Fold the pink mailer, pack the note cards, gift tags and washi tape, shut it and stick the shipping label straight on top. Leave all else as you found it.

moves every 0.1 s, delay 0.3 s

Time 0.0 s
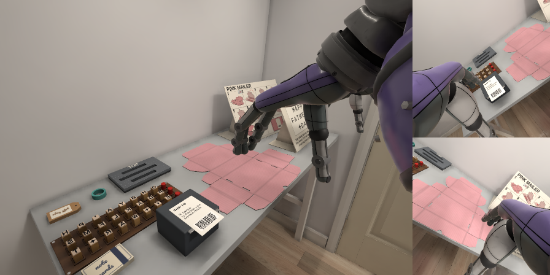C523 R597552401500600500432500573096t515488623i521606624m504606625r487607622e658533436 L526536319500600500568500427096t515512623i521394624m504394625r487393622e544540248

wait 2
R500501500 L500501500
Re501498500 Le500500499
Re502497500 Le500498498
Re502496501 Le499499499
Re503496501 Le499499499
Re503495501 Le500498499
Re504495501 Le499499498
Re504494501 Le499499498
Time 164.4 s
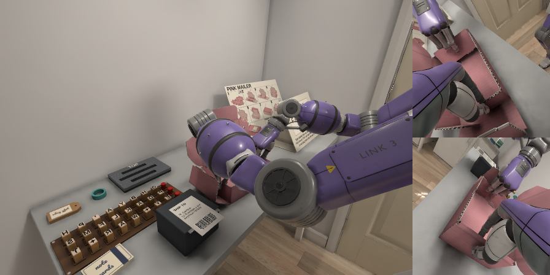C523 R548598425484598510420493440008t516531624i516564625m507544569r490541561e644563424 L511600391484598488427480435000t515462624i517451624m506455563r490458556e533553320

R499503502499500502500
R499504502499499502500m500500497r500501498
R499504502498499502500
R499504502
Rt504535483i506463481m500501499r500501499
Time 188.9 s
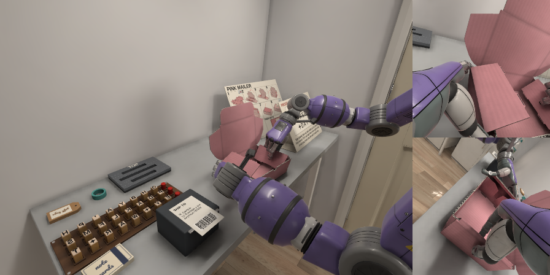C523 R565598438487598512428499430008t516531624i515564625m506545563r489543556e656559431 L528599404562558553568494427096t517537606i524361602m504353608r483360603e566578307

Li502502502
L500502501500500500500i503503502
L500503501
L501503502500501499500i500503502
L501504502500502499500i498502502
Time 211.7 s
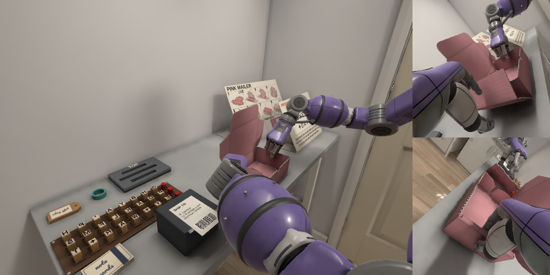C523 R566599438487599511432499426000t515541622i516560623m507545563r490544555e656559431 L521591381506587549473548417032t515486625i515420625m506457574r490460566e540553273

hold
L498508494499497500500t500495500i500506500
L497516489498493500500t500489500i500511500
L497516492498492500500t500489500i500512500e505498491
L499512498499494500500t500496499i501504499e502499495
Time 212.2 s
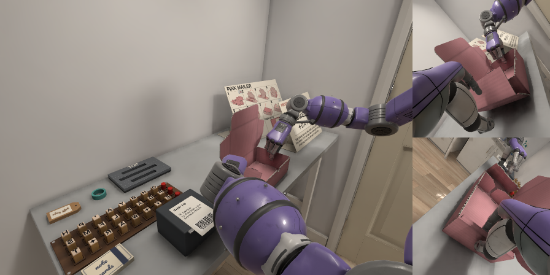C523 R566599438487599511432499426000t515541622i516560623m507545563r490544555e656559431 L520593380505587549473548417029t515484625i515423625m506457574r490460566e541553272

L501510503500498500500t501483496i502517496m500500498r500500498
L503509507501503500500t500497500i500502500m499500500r500501500
L505502511502508500500t501490498i501510498m500500499r500500499
L507495515503512500500t499505502i499494502m500500501r500500501
L508493517503513500500
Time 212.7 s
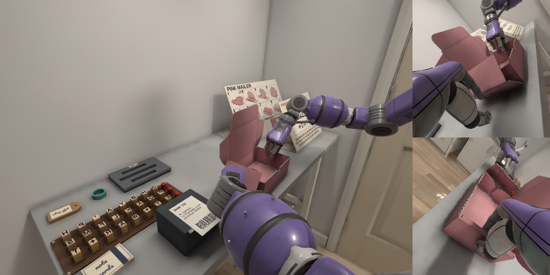C523 R566599438487599511432499426000t515541622i516560623m507545563r490544555e656559431 L520599380502588548477547415005t516468623i516439623m506457573r490460565e542555272

L508493517503513499500i499493502
L508495517503514499500t500502500i499496501
L508496516503514499500i499497501
L505495512505513497500
L503494508507512496500i500497500
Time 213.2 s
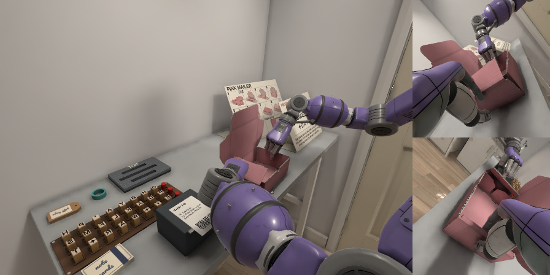C523 R566599438487599511432499426000t515541622i516560623m507545563r490544555e656559431 L525596388516584551458553426012t515472625i515435625m506457574r490460566e540559284

L503495508506510497500
L506495511503507498500
L509496513498504501500
Rt507534480i506471485 L511498514494501504500i498491502
L511500512491499506500i498486503
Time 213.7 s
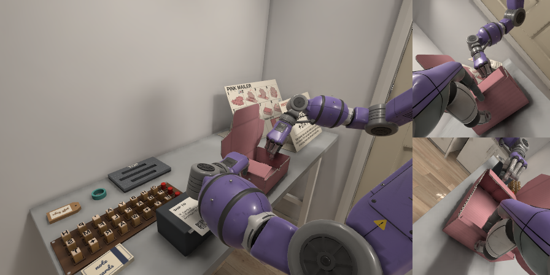C523 R566599438487599511432499427000t515540623i516559623m507545562r490544555e656559431 L528593394530579554447561441009t515472624i516439624m506457574r490460566e539561296

Ri505474486 L510500510489498508500i497481505
L508502509488498508500i496475506e490489501
L508503508488498508500i496471506e489488503
L508505507488498508500i495466506
L508505507489499508500i495463506
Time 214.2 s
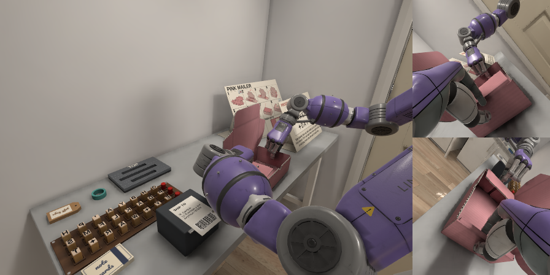C523 R567599439487599512432500427000t515537623i517556623m507545562r490544555e656559432 L531592397519590540441543432004t515472624i518450620m506457574r490460566e534556297

L508508507488499509500i494459506
L508511508488498509500i494456505
L509513508488498508500i494453505
L508516508488498507500i494451504
Rt507538479i504476487 L508517507492499505500
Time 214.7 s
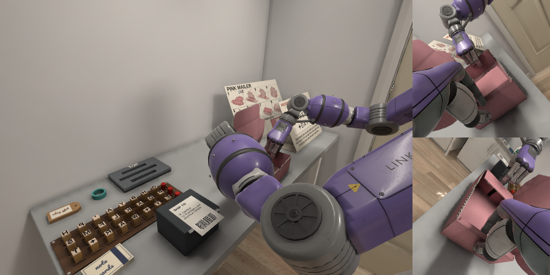C523 R567599439487598512432500427000t515537623i517556623m507545562r490544555e656558432 L531593397500598518438515423004t515472624i518451620m506457574r490460566e529551300

hold
hold
hold
L504513502t500504500i494445504
L502509501499500500500
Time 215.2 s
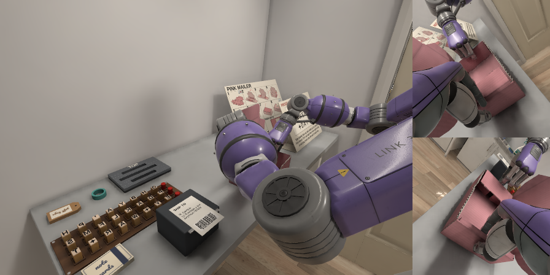C523 R567599439487598512432500427000t515537623i517556623m507545562r490544555e656558432 L532593398494599511438505422003t515472624i518453619m506457574r490460566e528549304

L501506500t500504500
L501502500501500500500
L502501502505500496500i495451502
Rt505538479i505473484 L504501504510501493500
L505500504512501491500
L505499503512501491500
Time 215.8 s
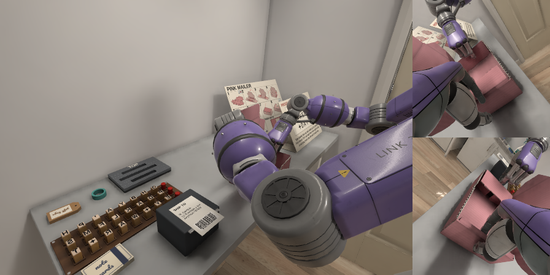C523 R567599440488598512432501427000t516536624i518555623m507545562r490544555e656558432 L530592396496599512438507422014t515477624i516439623m506457574r490460566e528549301

L505499503512501491500
L505499503512501491500
L505500503511501491500
Ri505477486 L505502503512501491500
L505502503512502491500i497466498
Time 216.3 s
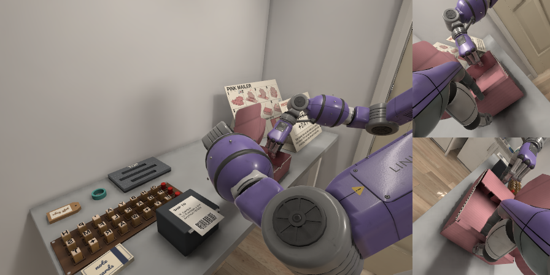C523 R567599440488598512432501427000t515533624i517552622m507545562r490544555e656558432 L530591396510595530439530427017t515477624i515433625m506457574r490460566e531553296

L505503503511502491500
L505505505509501493500
L507508507506501495500i498470498
L510509510500500499500i498471498
L512510513495500503500i498471499
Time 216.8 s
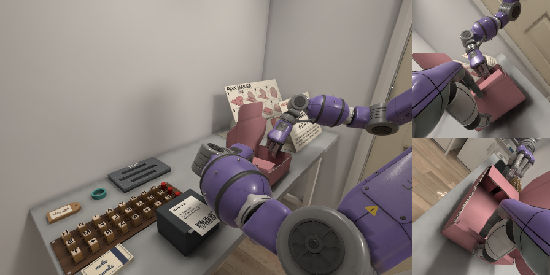C523 R567599440488598512432501427001t515532624i517551621m507545562r490544555e656558432 L530590395526584548444554437020t515477624i515428625m506457574r490460566e536558295

L512509512
Ri504480487 Li497468500
hold
Li497464500
L507504507t500501500i497462500
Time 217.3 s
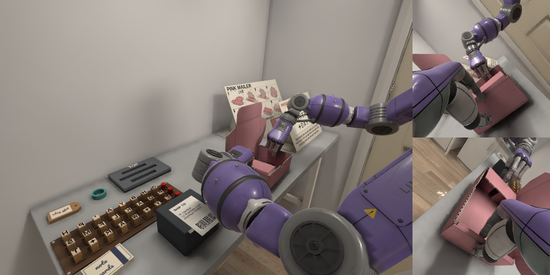C523 R567599440488598513432501427001t515530625i518549621m507545562r490544555e656558432 L531592397526584548444553437016t515477624i516436623m506457574r490460566e536559297

L504505503499500500500i497461500
L500505498
L497506494i497462498e498497495
L495505493499499500500i498466497
L494505492
L494505491498499501500i499478497
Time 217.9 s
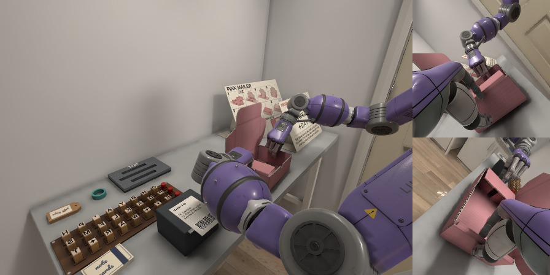C523 R567599440488598513432501427001t515531625i518549621m507545562r490544555e656558432 L530593395526584547443553437021t515478624i515427626m506457574r490460566e536558295

L492506487496497503500i499485498
L490507483493493505500i500492499
Rt505539480i504476485 L489507481492491505500i500501501
Rt505536481i505473483 L488505481492491504500i501509502
R500501500500500500500t505534482i505471482 L490498486498493501500i501514502
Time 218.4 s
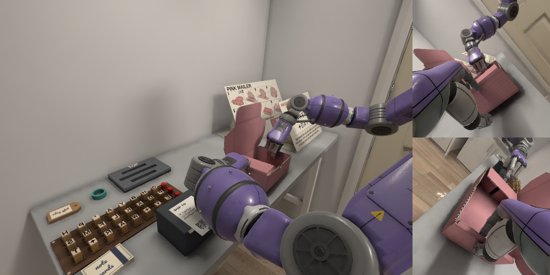C523 R566599438487599511432500427000t515535624i518553622m507545562r490544555e656559431 L524595388521587545444549433033t515478624i513404624m506457574r490460566e535556289

L495491492505497498500i501517501
L500488498509500495500i501515500
L503487503512501493500i501511499
L504488508513501493500
L506490509512501494500
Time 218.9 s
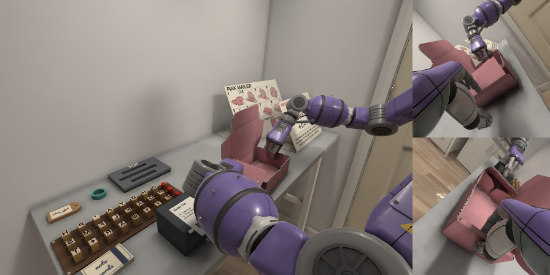C523 R566599438487599511432499427000t514537623i517555622m507545562r490544555e656559431 L520594381515588545452546426025t515478624i514420626m506457574r490460566e536554282

L504494506508501496500
hold
L500500500
hold
L501501501
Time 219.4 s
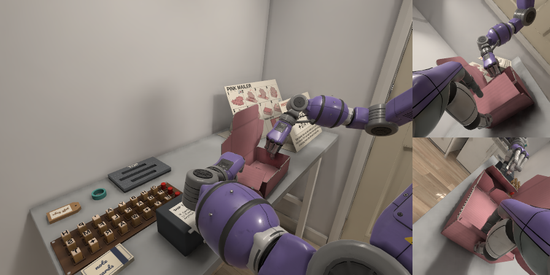C523 R566599438487599511432499427000t514537623i517555622m507545562r490544555e656559431 L522588385525576560456564437021t515478624i515428625m506457574r490460566e539558284

Rt506533483i506471481 L505503505501500499500
L509506509502499499500
L511508511503499499500e506506504
L511507511503499498500
R500501500 L510507510503501498500
L510507509502504499500
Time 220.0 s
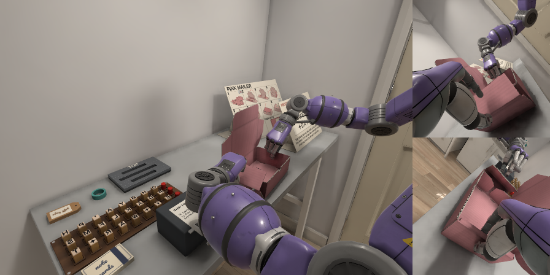C523 R566599438487599511432499427000t514537623i517555622m507545562r490544555e656559431 L525590387525575562458566438021t515478624i515428625m506457574r490460566e541560286

L509502511498506502500
L508498513493506504500t500497499i500505499
L508497513490505506500t501490498i501512498m500500497r500500497
L508498513490505507500t501483496i502517496
L507500512489503507500t501489498i501510498m500500497r500500497
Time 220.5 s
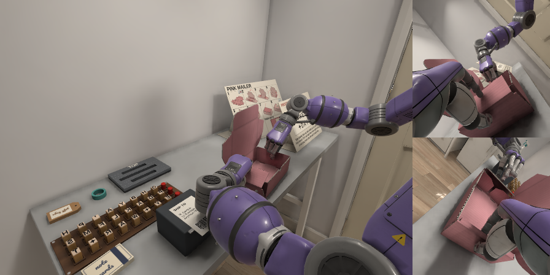C523 R566599438487599511432499427000t514537623i517555622m507545562r490544555e656559431 L531592393529574560454566441021t515478624i515428625m506457574r490460566e541561291

L507501510488500508500t500496500i500502500m500500497r500500497
L505502508488498509500t500501501i499497501m500500497r500500497
L504504506488498508500m500500497
L504505505488499508500t500501500i499496501m500500497r500499498
L504506505488499508500t500501500i499496501m500499498
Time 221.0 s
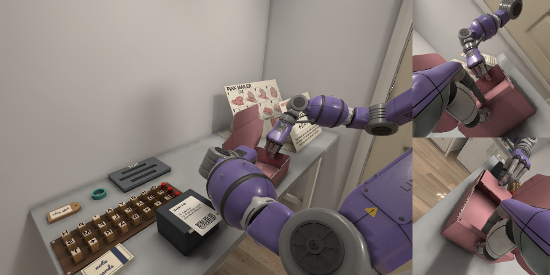C523 R566599438487599511432500427000t514537623i517554622m507545562r490544555e656559431 L534592398520588542443545432006t515469623i516441623m507457570r490460562e534556296

L504506504488498508500m500499500r500499500e490490510
L503506504488498508500t501500501i500497501m500500502r500500502
Rt505533484i506471481 L502507503488499508500m500500503
L502507503489499507500m500500503r500501503
L501504502493499505500t500499500m500500503
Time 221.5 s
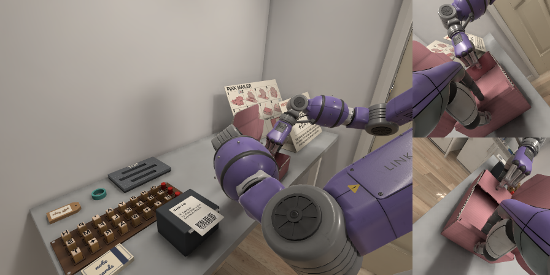C523 R566599438487599511432500427000t514537623i517554622m507545562r490544555e656559431 L535595399503598522440519422014t515474624i515435624m507456567r490459560e529551301

hold
Li500499500r500500501
Lm500500501r500500501
L500501500t500495499i500503500
Lt501487497i501511498
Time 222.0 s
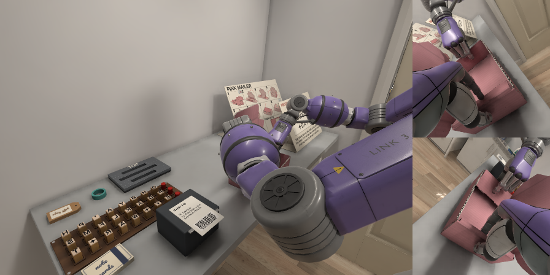C523 R566599438487599511432500427000t514536624i517554622m507545562r490544555e656559431 L535596400494599509440503420016t515476625i516433625m507456571r490460563e528549305

Ri506470480 L499502499499500500500t501486497i501512497m500500499r500500499
L499502499t501484496i501512496m500500498r500499498
L499502499t501484496i501510497
L500502499499499501500t501484496m500500498r500500498
L500502500t502485496i501508498
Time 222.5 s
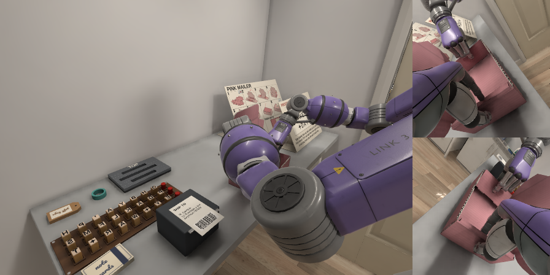C523 R566599438487599511432500427000t514536624i517554622m507545562r490544555e656559431 L535597399493599508440503420008t515471624i516440624m507457571r490459563e528549305

L500502500t502484495i501510497r500500499
L500503500t503483494i502512496m499500499
L500503500499500500500t502482494i502513495r500499499
L500503499t503481494i503514495
L500504500i503516494m500499499
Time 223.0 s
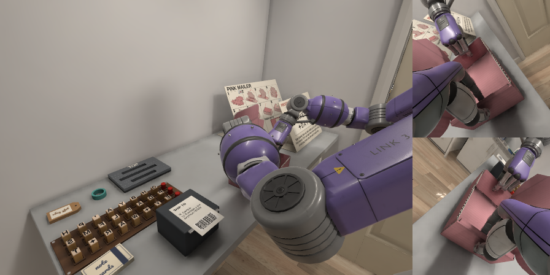C523 R566599438487598511432500427000t514536624i517554622m507545562r490544555e656559431 L534597399492599507441501419003t515467623i516442624m507457569r490459561e528549304

L500506500t503480493i503517493r500500499
L500507499t503480492i503518492m500500499
L500507499t503479492i503519492m500500499
L500508499499500500500t503478491i502520491r500500499
L501509499t502478491i501521490m500500499
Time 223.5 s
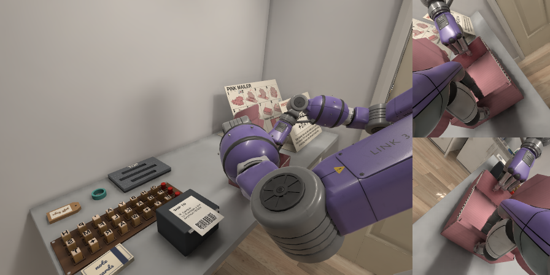C523 R566599438487598511432500427000t514536624i517554622m507545562r490544555e656559431 L534598398492599507441501419002t515466623i517442624m506456567r490458560e528549305

L501509499t503477491i503522490
Lt504475490m500500499
Li505524489
Lt504474489i505525488r500499499
Lt504473488i505525487m500500499
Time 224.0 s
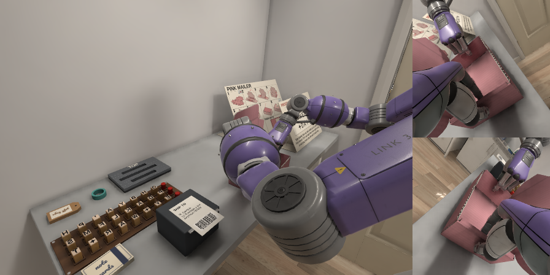C523 R566599438487598511432499427000t514536624i517554622m507545562r490544555e656559431 L534598398492599507441501419001t515465623i516442624m506456566r490458559e528549305

Lt504472487i505526486
Rt506533484i506470479 L500509499499500500500t504471487i505527486
L500509500497500502500t504470486i505528485m500500499r500500499
L501509500494500504500
L501509500492499504500t504468485i505529484m500499499
L501510500492499504500t505467484i506530483
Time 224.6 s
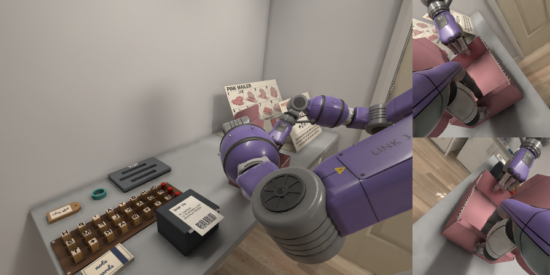C523 R566599438487598511432499427000t514536624i517554622m507545562r490544555e656559431 L534598398491599506441500419001t515465622i517443624m506456565r490457558e528549305

hold
L500509499t505465482i506531482m500500499r500500499
hold
hold
L499513498500500499500t504471487i505525487
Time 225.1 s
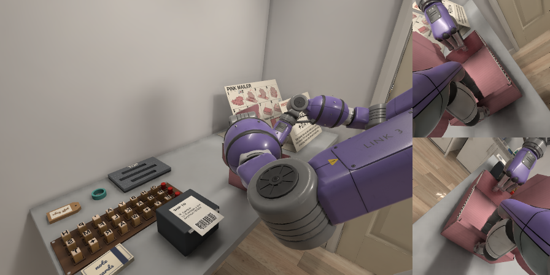C523 R566599438487598511432500427000t514536624i517554622m507545562r490544555e656559431 L534598399485599497443489419001t515466623i517444623m506455563r490457556e527548309

L499517498502500498500t503476490i504520491
L498520497503501497500t503479492i503517493
L498522497502501497500t502481494i502514495
Rt506532485i506469478 L499519497t502483495i502510497
Lt502485495i501508497
Lt502486496i501507498
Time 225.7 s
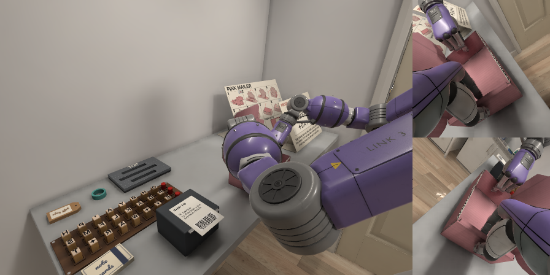C523 R566599438487598511432499427000t514536624i517554622m507545562r490544555e656559431 L534600399488599502442494419000t515466623i517447622m506455563r490457556e528550307

hold
Lt502487496i501506498
hold
Rt505525490i505476485 Lt502490497i501505498
R500502500t501509497i501491496 L500509497500500499500t500497499i500502499m500500501
R500504500500498500500t500499500i500501500 L500507497501500498500t500501500i500499500
R499505501t500499500 L500505497502500498500t500501500
R499505502500498500500t500498500i500501500 L499503497502500498500t500501500i500498500
R499504502500498500500t500498500i500501500 L499501497t501502500i500498500
